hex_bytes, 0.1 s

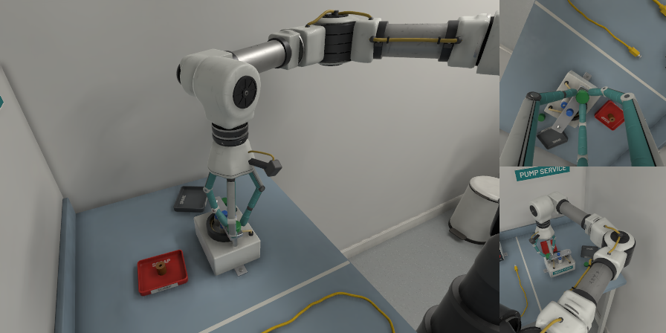R -33 432 425, 0 100 0, -86 0 -51, 26, tips 0 -20 199, 17 9 200, -17 9 200. Base. Camera 550, 0 56 83, 100 0 0

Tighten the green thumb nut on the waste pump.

800800800801801965F178007C480182B8208027DF817802800800800
